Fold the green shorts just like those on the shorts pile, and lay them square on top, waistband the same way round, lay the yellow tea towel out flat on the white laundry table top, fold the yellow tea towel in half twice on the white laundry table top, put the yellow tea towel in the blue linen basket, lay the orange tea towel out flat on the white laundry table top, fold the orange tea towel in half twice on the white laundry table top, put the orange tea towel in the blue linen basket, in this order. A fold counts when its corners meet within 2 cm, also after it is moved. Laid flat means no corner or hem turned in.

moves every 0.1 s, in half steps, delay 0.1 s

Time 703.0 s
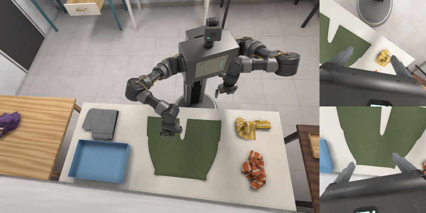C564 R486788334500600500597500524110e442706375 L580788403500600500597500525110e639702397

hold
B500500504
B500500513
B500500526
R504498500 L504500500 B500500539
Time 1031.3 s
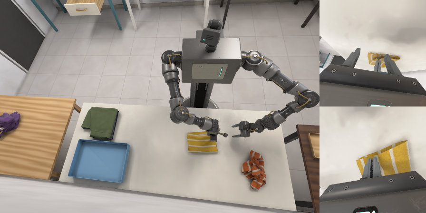C564 R567860347518598498488500401003e501763359 L602853355441580507488500401070e687758375

R510530517 L525524493500500496500
R508526515 L521522494500500496500
R505516512 L516516496500500496500
R503508506
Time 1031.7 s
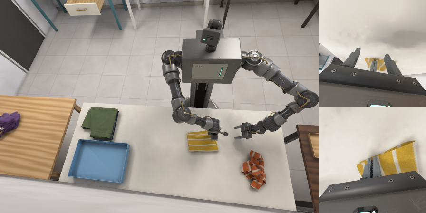C564 R569865350517598498488500401003e504767360 L607857353443582507488500401070e687759375

hold
hold
L500500500
R500500500500500502517
hold
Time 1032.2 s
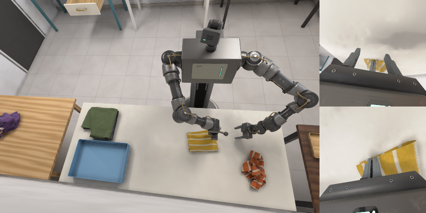C564 R569866350517599498488500401005e504767360 L607858353443582507488500401070e687759375

R502498500
R500498500
hold
hold
hold
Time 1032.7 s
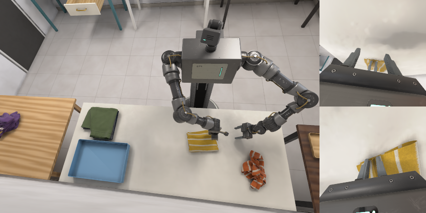C564 R569865350517599498488500401020e505767360 L607858353443582507488500401070e687759375

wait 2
R506500501497494494497
R512502501495488492500
R508502501495490494500
hold
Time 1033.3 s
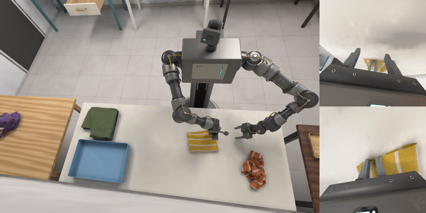C564 R571866350520598497493498400017e504768360 L607858353443582507488500401070e687759375

hold
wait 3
R500500500500498500494
hold
hold
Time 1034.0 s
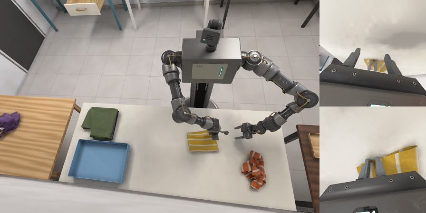C564 R571866350521598497495498400017e504768360 L607858353443582507488500401070e687759375

hold
hold
hold
R500498500500500500497
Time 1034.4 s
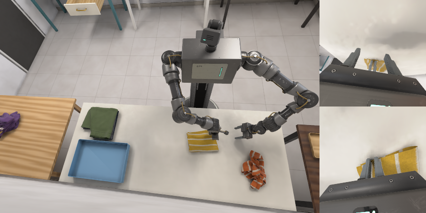C564 R571866350521598497495498400011e504768360 L607858353443582507488500401070e687759375

hold
R500500500500500500497
hold
hold
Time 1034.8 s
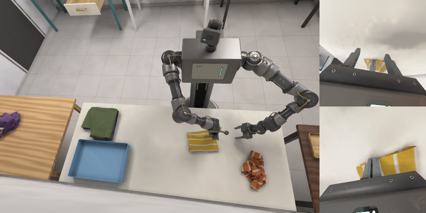C564 R571866350521598497495498400002e504767360 L607858353443582507488500401070e687759375

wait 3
R498490498500502498500
R495478494499502494500
R491466489501502492500
R489458487501504490500e461472488
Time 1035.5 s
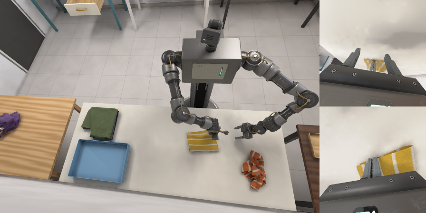C564 R570862349524597497494498400002e500765359 L607858353443582507488500401070e687759375

R484456483501504488500
R482458480501504486500
R480460476501506488500
R477464472501508488500
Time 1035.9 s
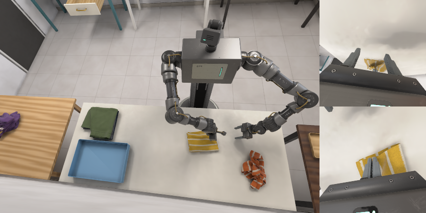C564 R567853345532595496490499401002e489760357 L607858353443582507488500401070e687759375

R475468470503508488500
R473470471503508488500
R471474469501508490500
R471478469501506490500
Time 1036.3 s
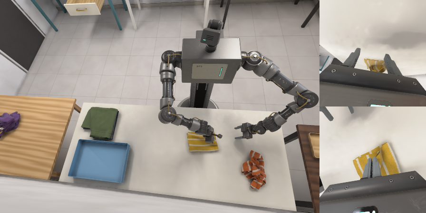C564 R561846339540592495484501401002e479758357 L607858353443582507488500401070e687759375

R476484476501504492500
R482490482501504494500
R491496489
R498498496
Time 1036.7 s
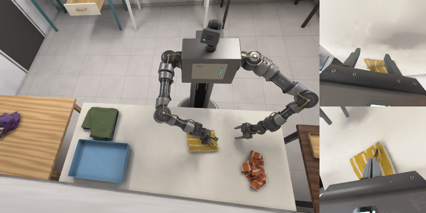C564 R557844335544590495482503402002e473757358 L607858353443582507488500401070e687759375

hold
hold
L484494498498504504500
L467488495495508511495
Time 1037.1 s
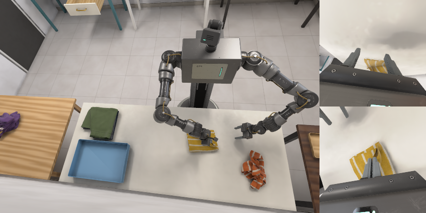C564 R557844335544590495482503402002e473757358 L606857353442581507487499401070e686760375

L447482493489512515500
L435478490488516519494e480510482
L427476489486518521500e474510477
L429476489486518521496
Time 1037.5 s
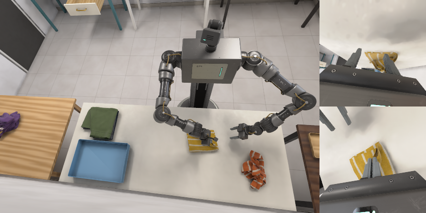C564 R557844335544590495482503402002e473757358 L594853351433574508477489403064e682762371

L441482492490514519500
L457486494493510515500
L480492496
L492496499498502502500
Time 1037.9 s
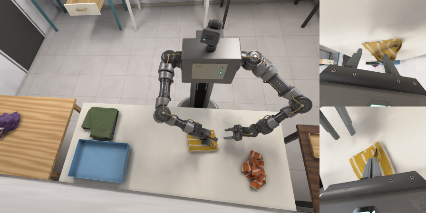C564 R557844334544590495482503402002e473757358 L584850350426567509471481406060e679764369

hold
hold
L484496483500500500540
L471492469
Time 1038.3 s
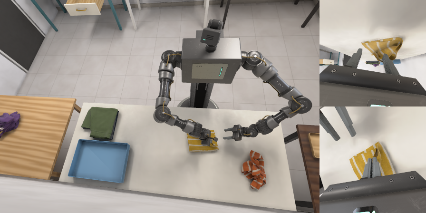C564 R557844335544590495482503402002e473757358 L583850349426567509471481406064e678764368

L475492474
hold
hold
hold
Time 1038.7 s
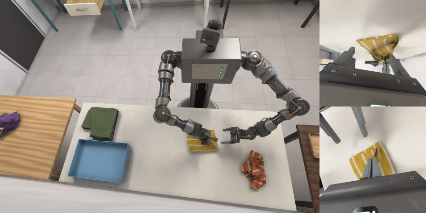C564 R557844334544590495482503402002e473757358 L580849346426567509471481406100e675764366

hold
hold
hold
hold
